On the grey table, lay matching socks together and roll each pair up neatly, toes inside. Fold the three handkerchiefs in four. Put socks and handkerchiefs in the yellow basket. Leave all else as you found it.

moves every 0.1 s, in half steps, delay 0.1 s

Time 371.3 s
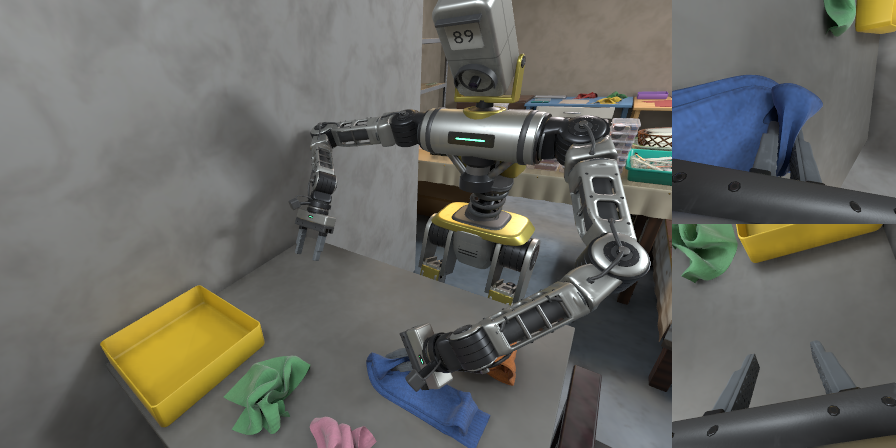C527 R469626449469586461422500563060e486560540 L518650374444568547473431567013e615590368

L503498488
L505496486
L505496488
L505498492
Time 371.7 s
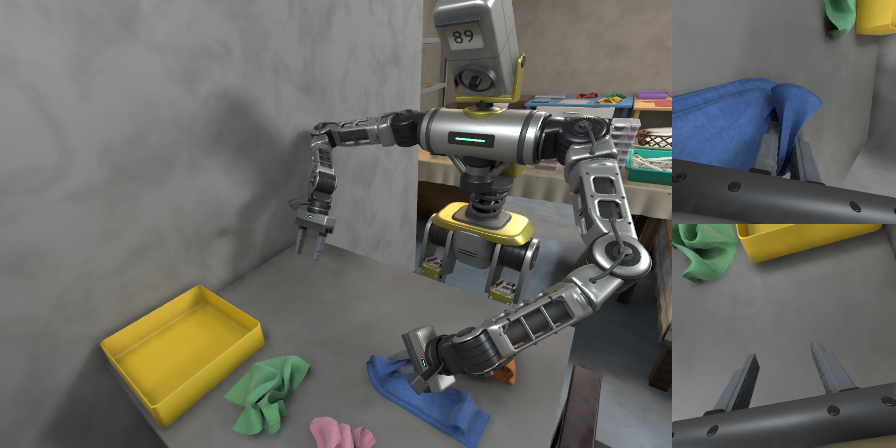C527 R469626449469586461422500563060e486560540 L519649371444568547473431567013e615589368

hold
hold
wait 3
L500498496496500498535
L503496492492500495500
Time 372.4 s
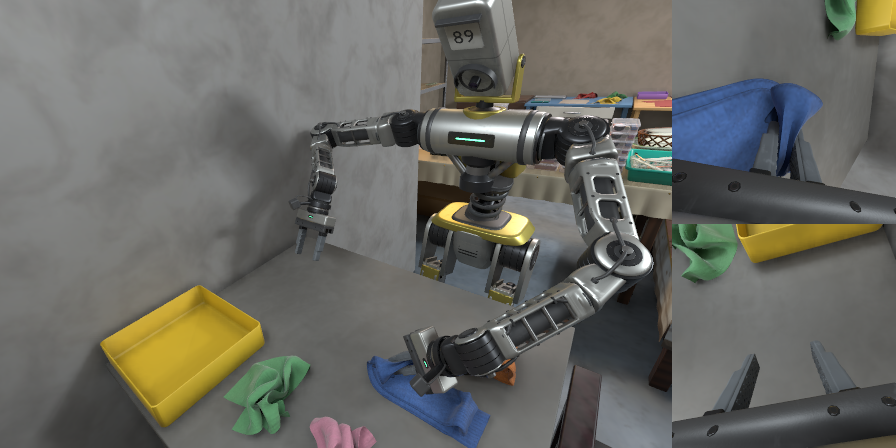C527 R469626449469586461422500563060e486560540 L519649371444568547473431567013e615589368

L506492482483498492500
L508492479475498489500
L508486483471500489500e504456476
L505480490469500489500e500452478
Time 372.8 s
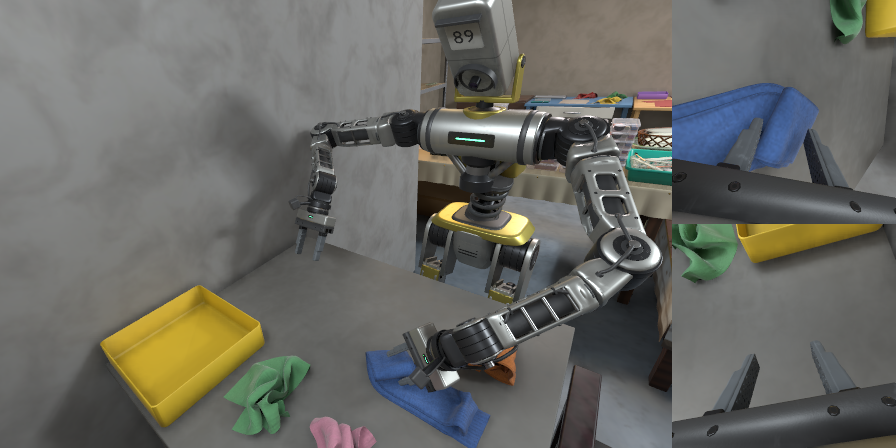C527 R469626449469586461422500563060e486560540 L520648368447576538468441574048e616585365

L503472494469500487500
L500470498471500487500
L500472500471502487500
L500476504471502487500
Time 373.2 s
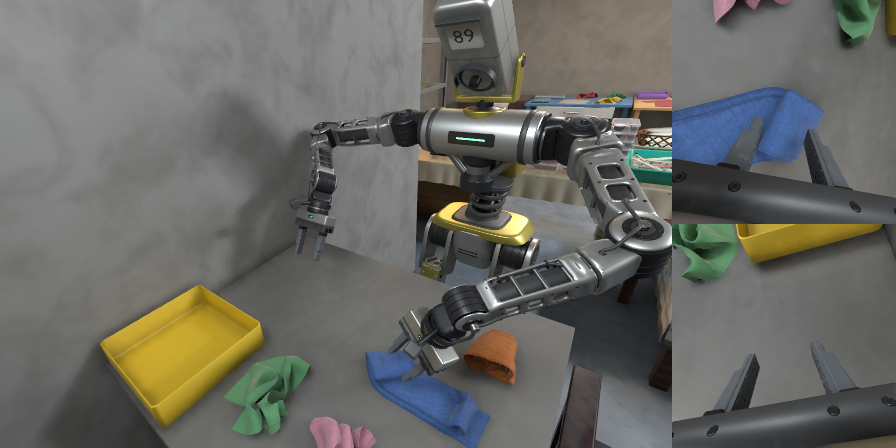C527 R469626449468586461422500563060e486560540 L521643366453586522465459584048e615575361

L497480508471502487500
L495484512471502487500
L492488515471500487500
L492492519471500489500
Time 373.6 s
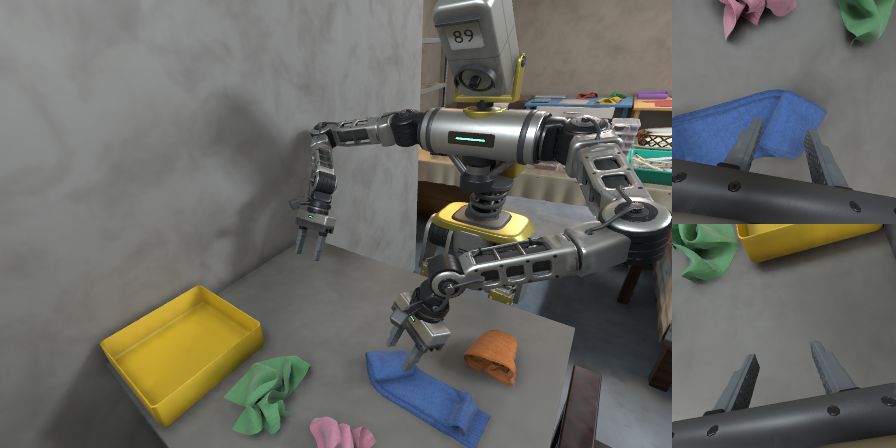C527 R469626449469586461422500563060e486560540 L521638368463593501463485592048e610568360

L490500523471502489500e456480514
L489506527473504489500
L490508523481504492500
L494506516488502497500
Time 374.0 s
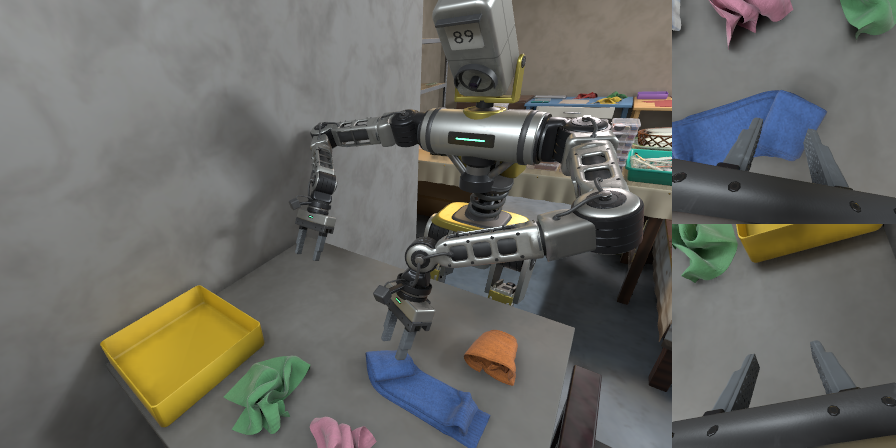C527 R469626449469587461422500563060e486560540 L519638372470594483463505593048e601565363

L497504506
L500502504498500498500
hold
L500500500500500500500
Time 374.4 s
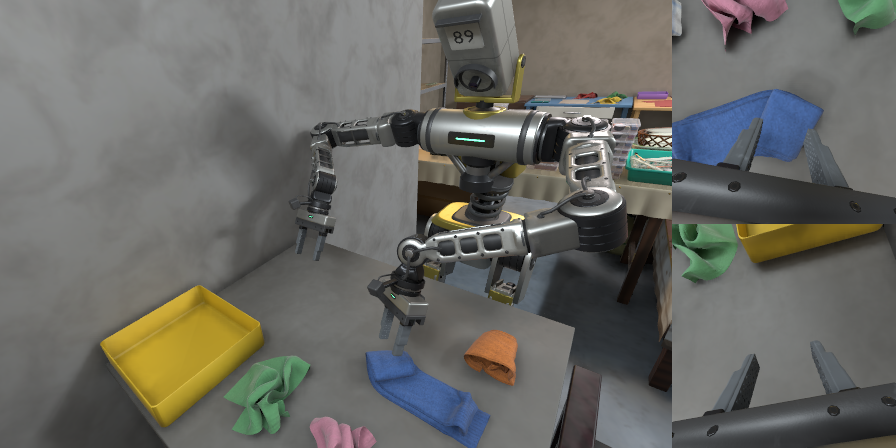C527 R469626449469586461422500563060e486560540 L518639375472593476465513593048e598565365

L500500498502500502496
L500500496504502500500
L499502492506506501500
L499504486512510503500
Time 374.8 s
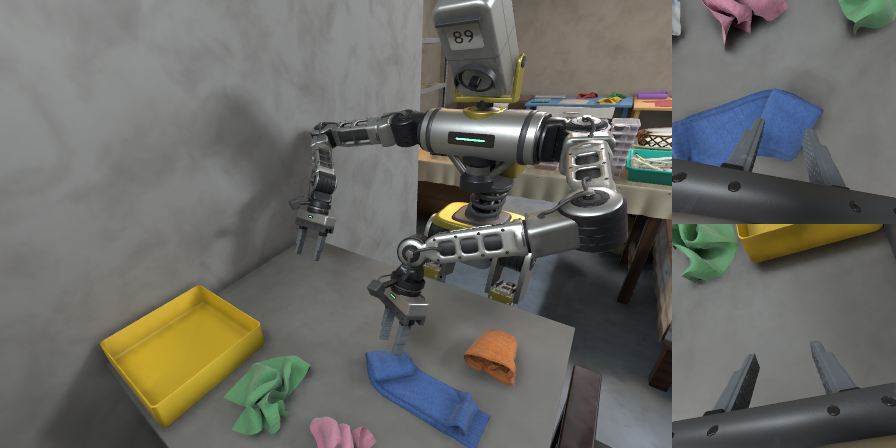C527 R469626449469586461422500563060e486560540 L518639374472593477465512593044e598565365

L500506480518512506500
R500500500 L500510478522514506500
L500512482522516506500
L499514486522516506500
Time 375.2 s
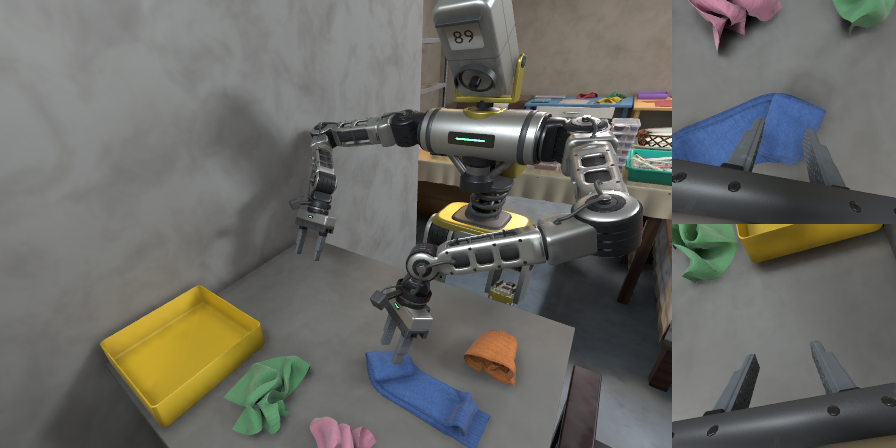C527 R469626449469586461422500563060e486560540 L518640370468594491473500596044e603567363

L501516490520514506500
L500520496512508503500
L500524498506504501500
L500532502
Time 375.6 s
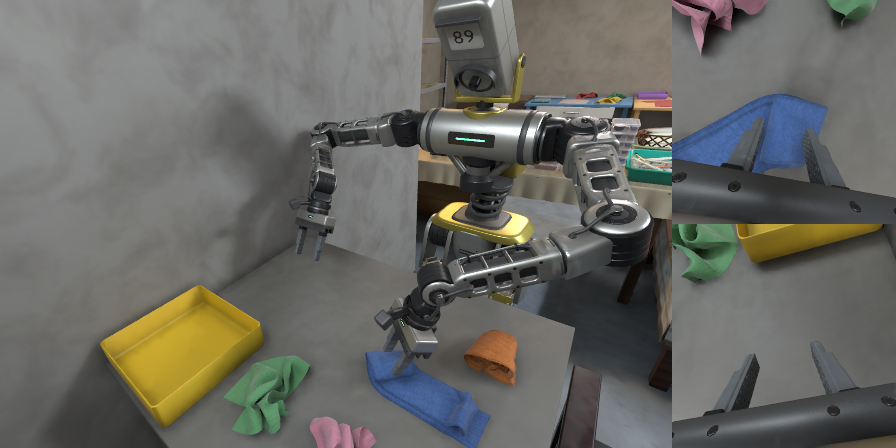C527 R469626449469586461422500563060e486560540 L518644368464593506483487598044e606571362

L500538500
L500530500
L500518500
L500508500
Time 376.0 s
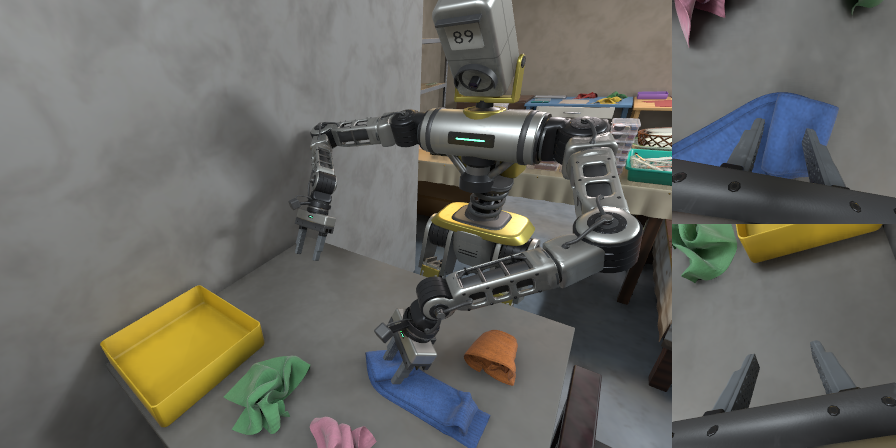C527 R469626449469587461422500563060e486560540 L518650368464593508483486598044e605575364

hold
hold
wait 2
L500500500500500500497
hold
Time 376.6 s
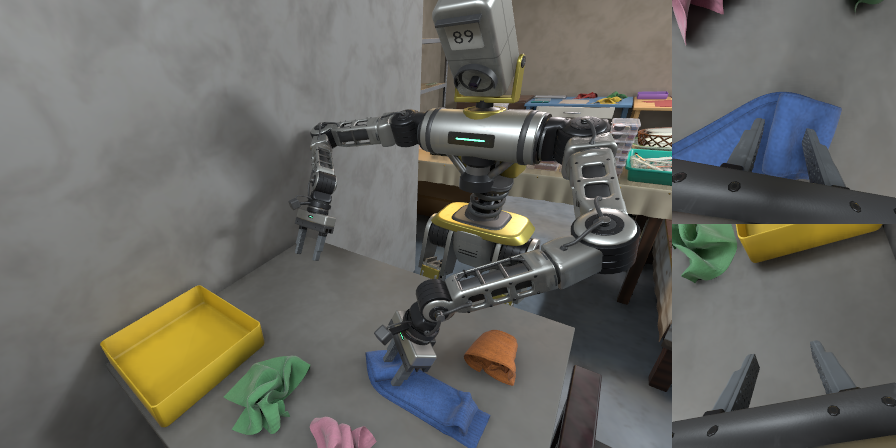C527 R469626449469586461422500563060e486560540 L518652368464593507483486598044e605575364

L500500500500500500497
hold
L500500500500500500497
hold
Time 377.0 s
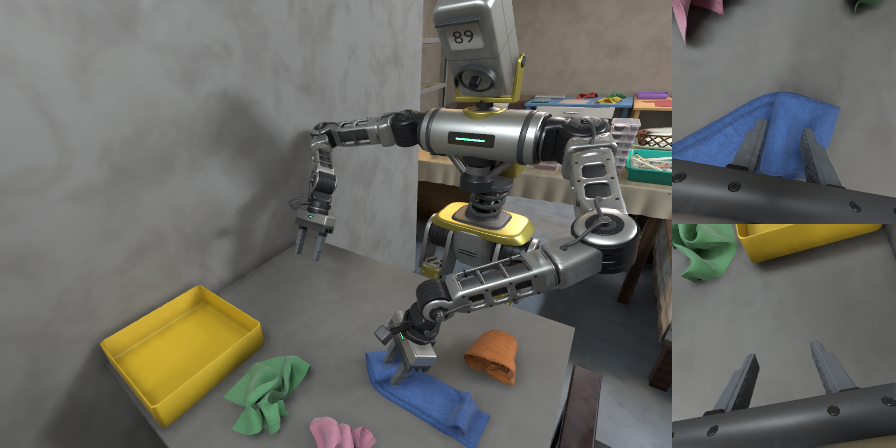C527 R469626449469586461422500563060e486560540 L518651368464593508484486598039e605575364

L500500500500500500497
hold
L500500500500500500497
hold
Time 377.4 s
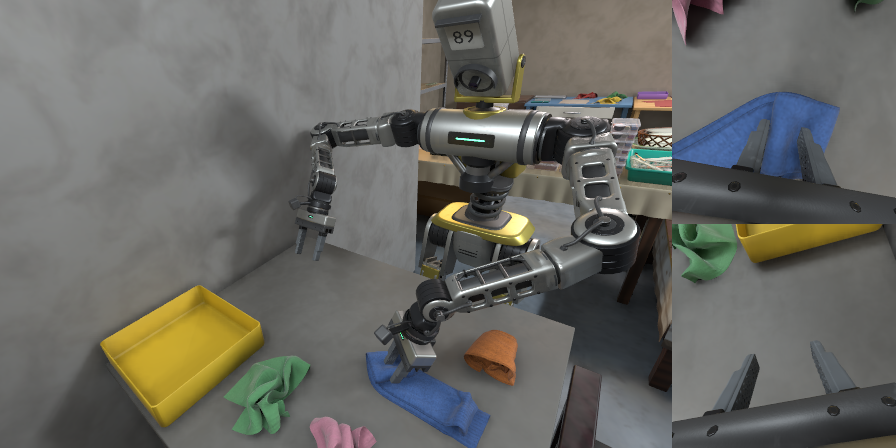C527 R469626449469586461422500563060e486560540 L518651368464593508484486598033e605575364

L500500500500500500497
hold
L500502500500500500497
hold
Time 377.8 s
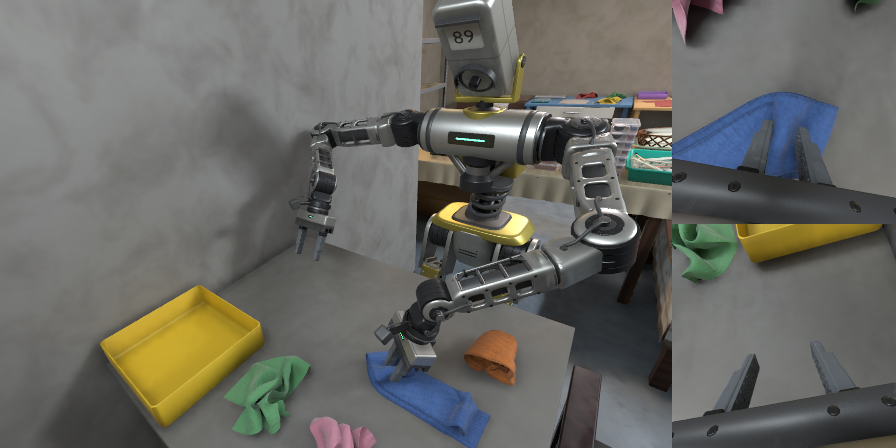C527 R469626449469586461422500563060e486560540 L518651368464593508484486598027e605575364

L500500500500500500497
hold
L500500500500500500497
hold
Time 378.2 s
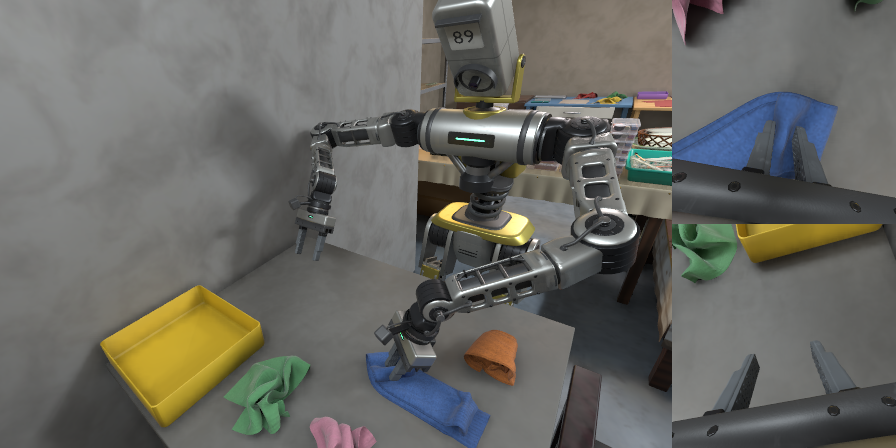C527 R469626449469586461422500563060e486560540 L518652368464593508484486598021e605575364

L500500500500500500497
hold
L500500500500500500497
hold
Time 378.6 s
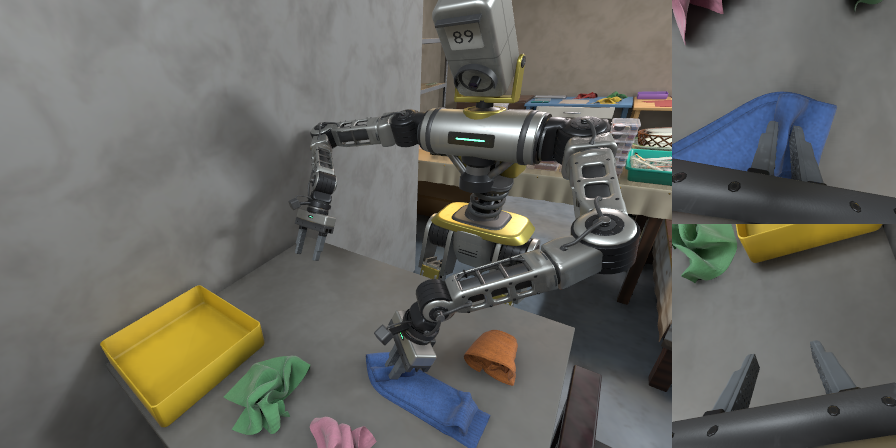C527 R469626449469586461422500563060e486560540 L518652368464593508484486598015e605575364

L500500498500500500497
hold
L500500500500500500497
hold
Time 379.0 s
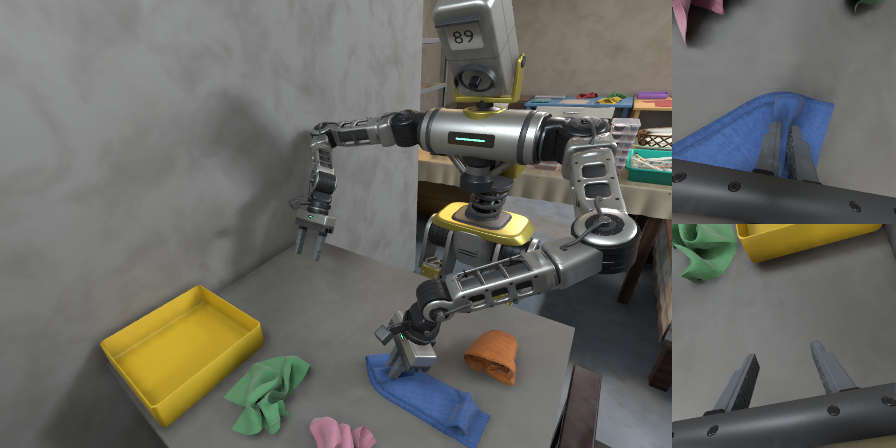C527 R469626449469586461422500563060e486560540 L518651368464593508484486598010e605575364

hold
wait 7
L502496502502502500500
L501488506506504501500
L501478514514506503500e505494494
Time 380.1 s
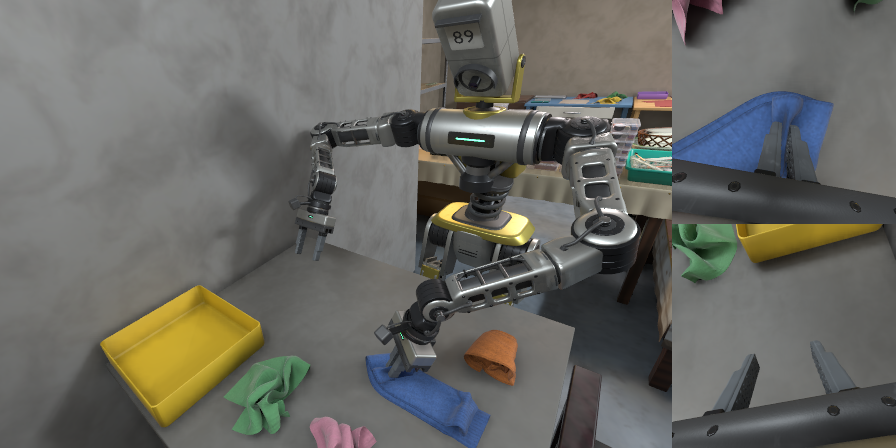C527 R469626449469586461422500563060e486560540 L518651369464593508484485598008e605575364

L500472522520508504500
L502474524522508504500
L501480528522510502500
L503484532524510500500
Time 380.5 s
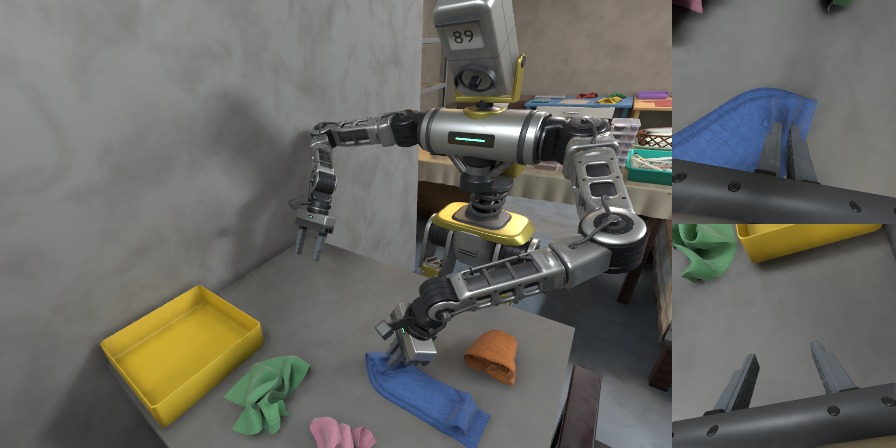C527 R469626449469586461422500563060e486560540 L518646373463590521489473596008e607575363

L502488536524510500500
L502492536522512500500
L500492538522512502500
L500496540524510500500
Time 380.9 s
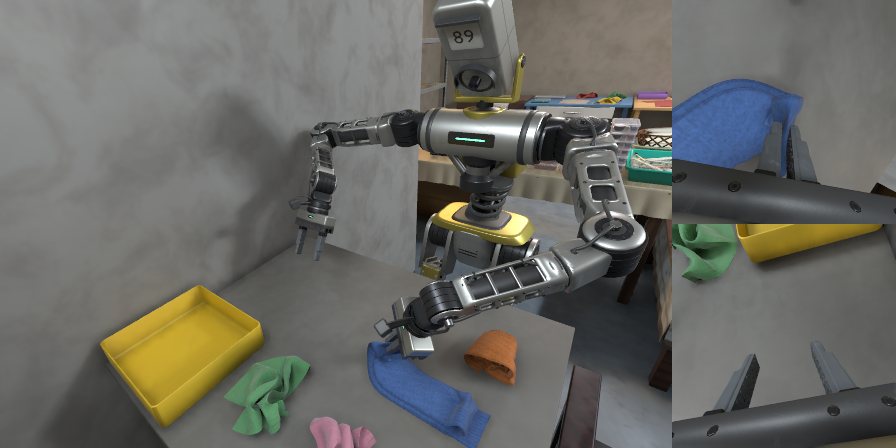C527 R469626449469586461422500563060e486560540 L518643380465585539497457590007e607578364

L502498540522510500500
L504504539522508500500
L502506536522504500500
L502510536520504498500
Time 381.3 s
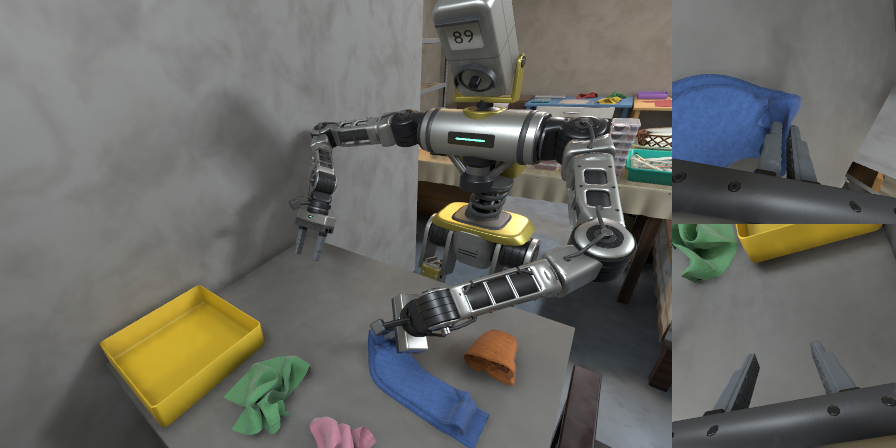C527 R469626449469586461422500563060e486560540 L519643388468577555504443582007e606582367

L503512534520504498500
L503512526516504500500
L502508516510502501500
L499502508
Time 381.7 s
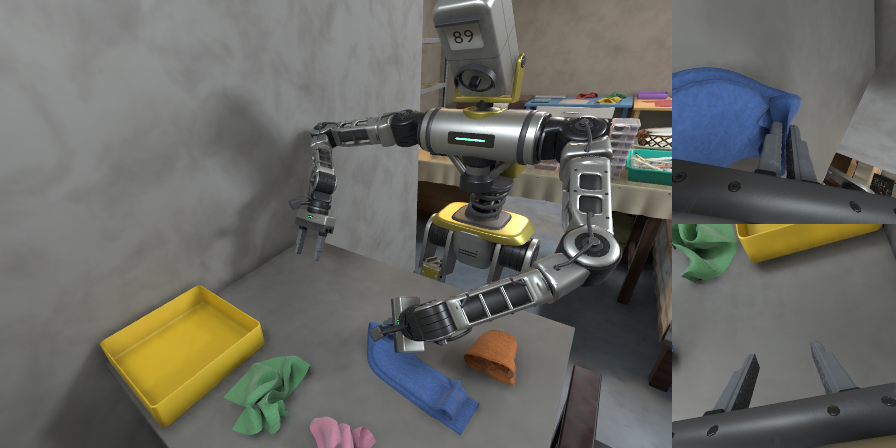C527 R469626449469586461422500563060e486560540 L519645395470569566505432573007e604587370

hold
hold
hold
hold
L502504500500502500500
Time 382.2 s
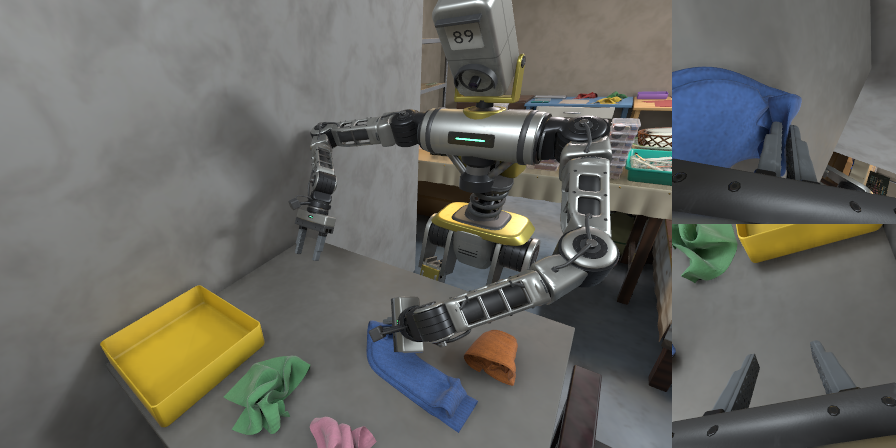C527 R469626449469586461422500563060e486560540 L519646396470567567505431572007e604587371

L502508502
L500514502500504498500
L500516502500506498500
L500514498
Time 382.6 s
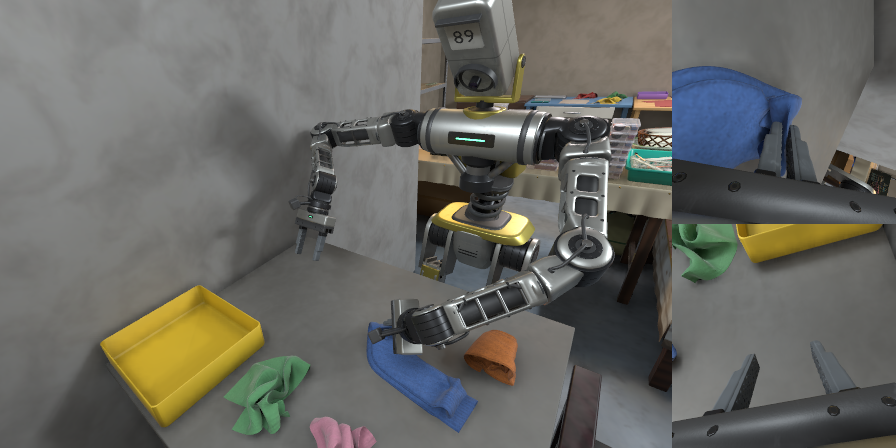C527 R469626449469586461422500563060e486560540 L520647397472568568506431572007e603588372

L499510492
L498506484
L496506478500498500500
L496504476498496500500
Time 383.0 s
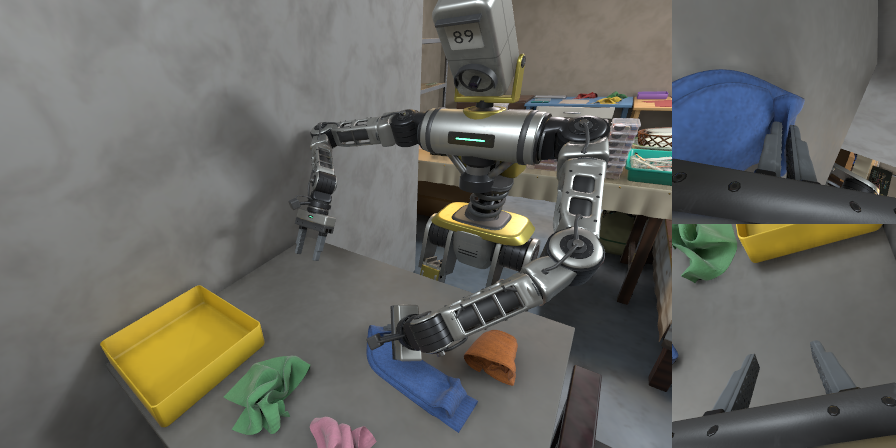C527 R469626449469586461422500563060e486560540 L519650395473568568507431572007e600588373

L496502478498494500500
L496502478496492500500
L498502480496492502500e507492491
L497502486496494502500
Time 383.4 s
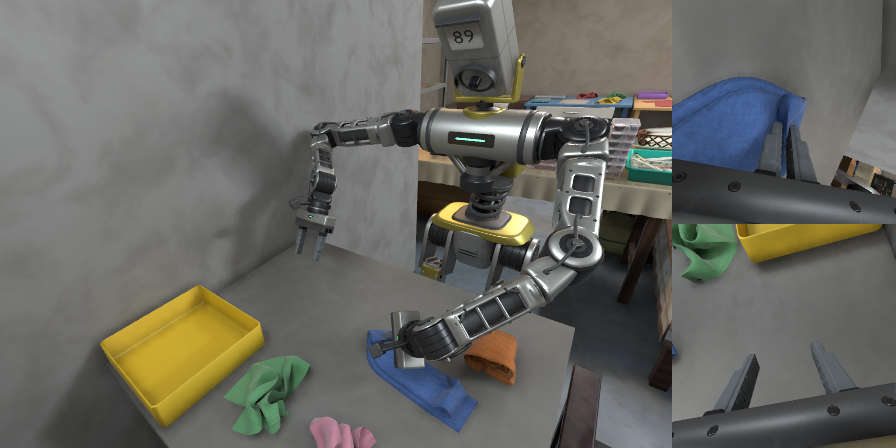C527 R469626449469586461422500563060e486560540 L518650389470569565504432573007e600588373

L499502492498496500500
hold
L500500498
hold
hold
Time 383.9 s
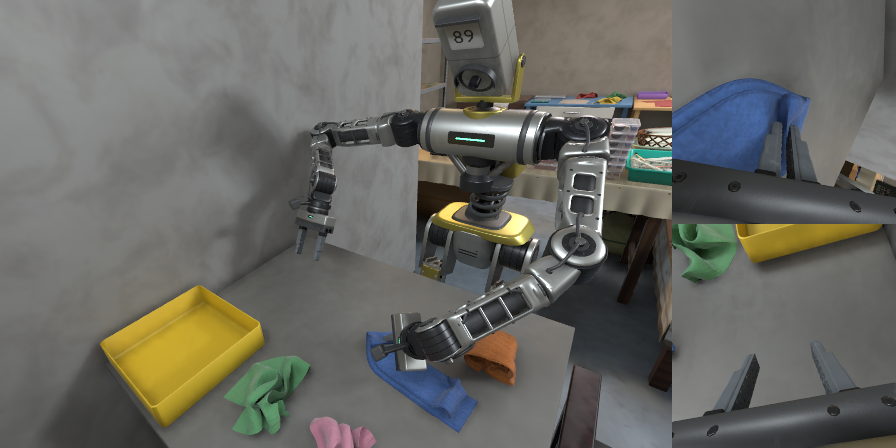C527 R469626449469586461422500563060e486560540 L518651388468570564502433574007e601587372

L500498500492498501500
L500496498484496500500
L500494496482496502500
L500494496484498502500
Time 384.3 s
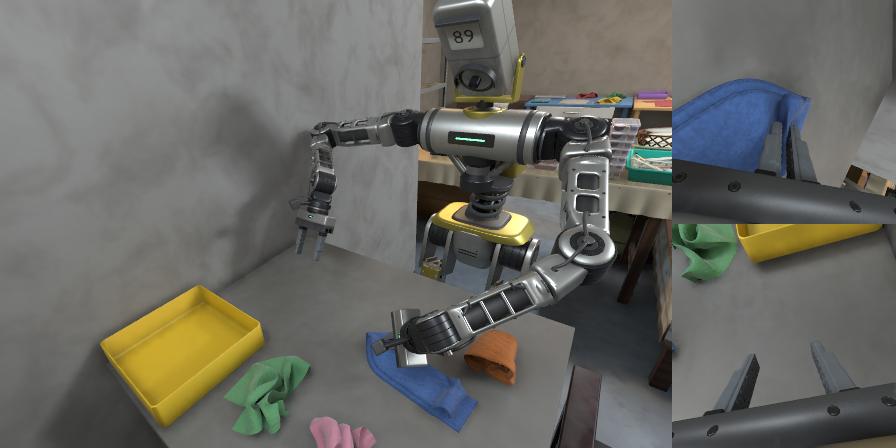C527 R469626449469586461422500563060e486560540 L518650387467574558501439579007e603586371

L500498498490500501500
L500500500496500500500
hold
hold
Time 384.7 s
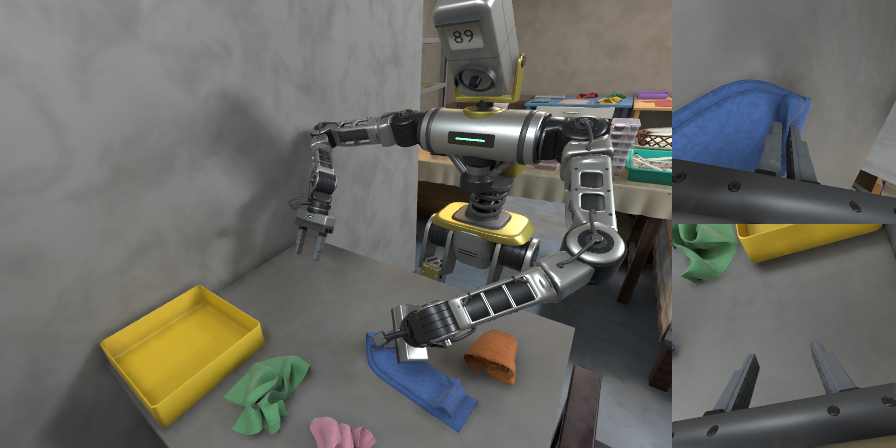C527 R469626449469586461422500563060e486560540 L518650387466578553501444583007e605584369

hold
L499498494500500500525
L499494490498500500500
L499490486486500499500
L501486486474500499500
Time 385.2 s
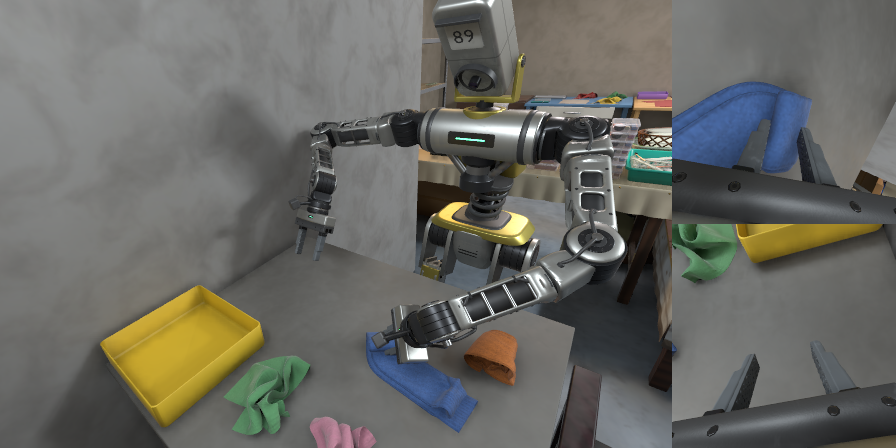C527 R469626449469586461422500563060e486560540 L518649386466579551501445584032e605584368

L501478490470498499500
L500474498468498499500
L500474502468498499500
L499476506468498501500e491454487
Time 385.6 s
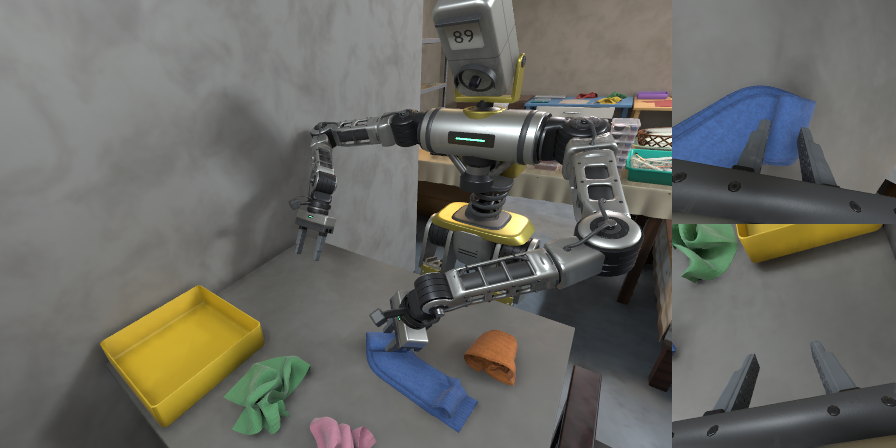C527 R469626449469586461422500563060e486560540 L518644384466589532499466594032e606577365

L501480514470498501500
L502484524470498499500
L501490530472498499500
L499496534476498500500
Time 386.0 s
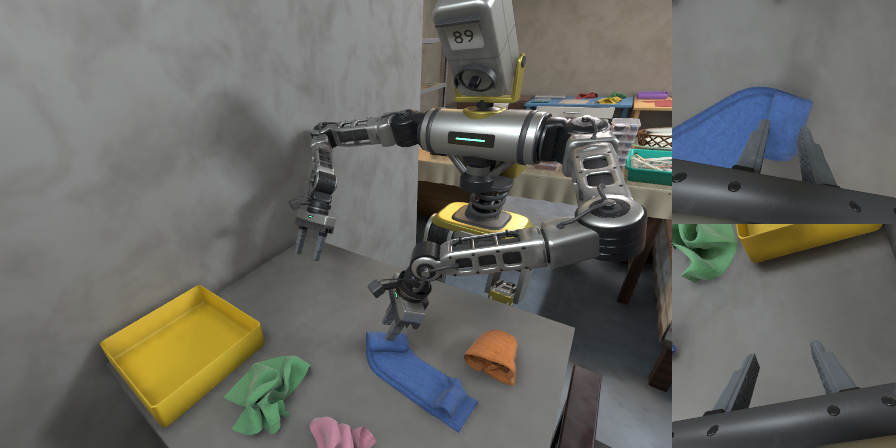C527 R469626449469587461422500563060e486560540 L518640388466593510498488599032e604568363

L499506534484498498500
L499514532490498499500
L502518524
L503514514498500500500
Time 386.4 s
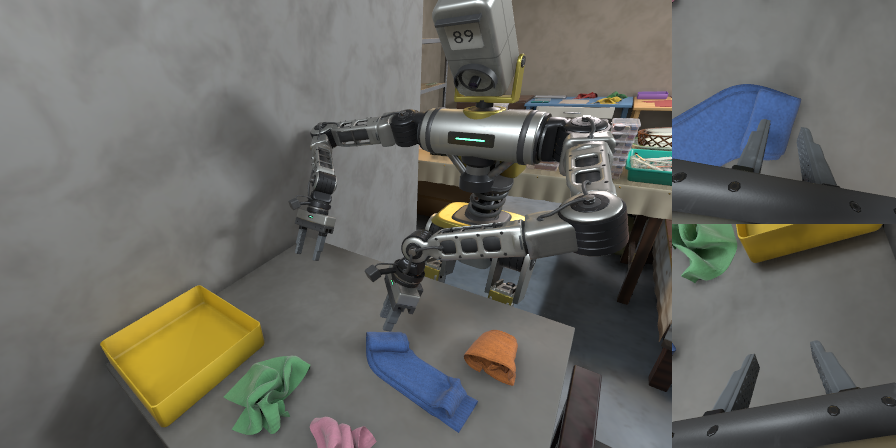C527 R469626449469586461422500563060e486560540 L518642395466594499497500600032e599567365

hold
L500502502
hold
hold
L500504500500500500488
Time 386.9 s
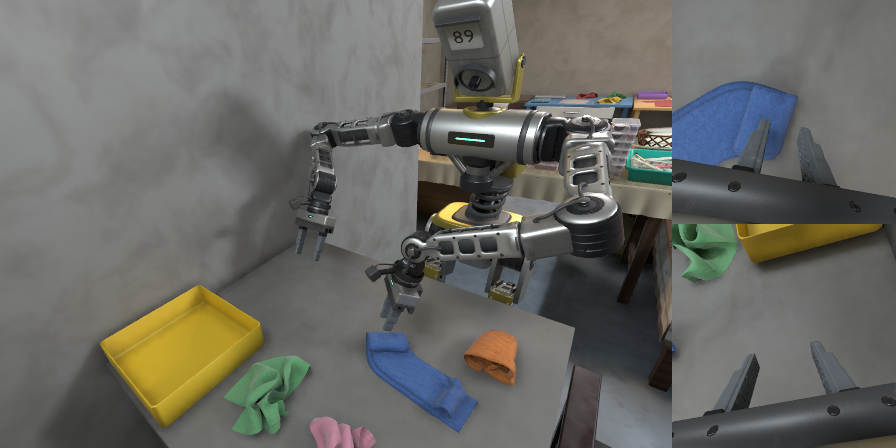C527 R469626449469586461422500563060e486560540 L518643396466594499497500600032e598568366

L498510502
L498522504
L498528504500502500500
L498524504
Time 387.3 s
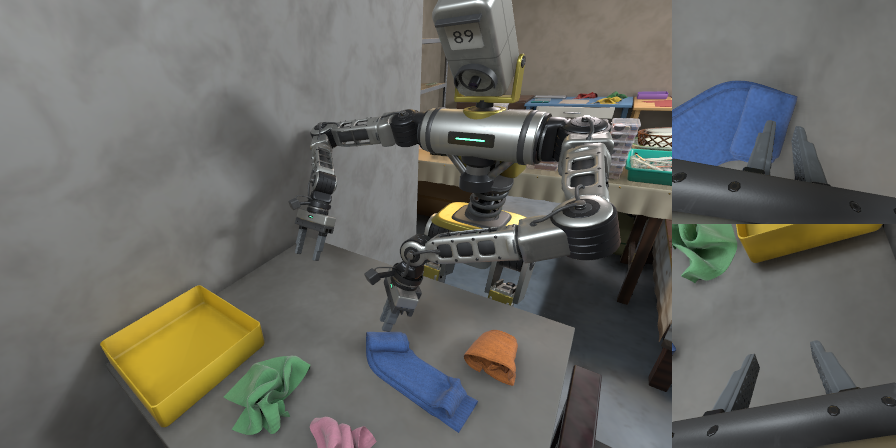C527 R469626449469586461422500563060e486560540 L518646397466594499497500600020e597569366

L498516504
hold
hold
hold
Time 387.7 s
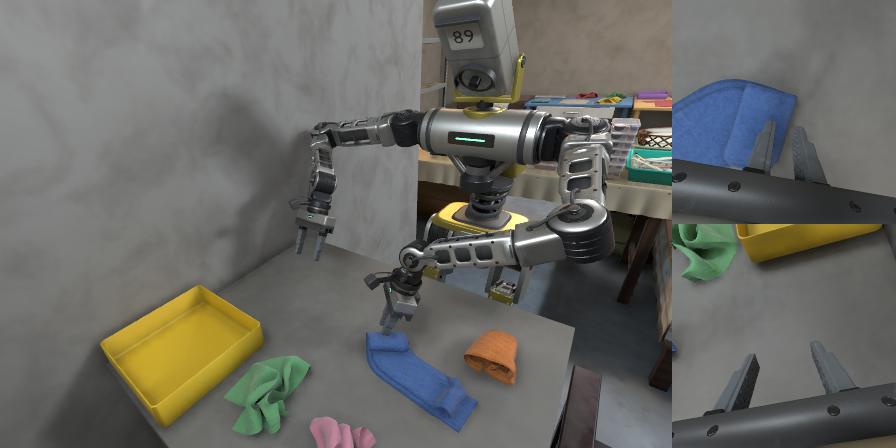C527 R469626449469586461422500563060e486560540 L518649397466594499498500600020e597572367

L500500496
L501500492500498500500
L501500488
L502500484500496500500
L500500480e505490494
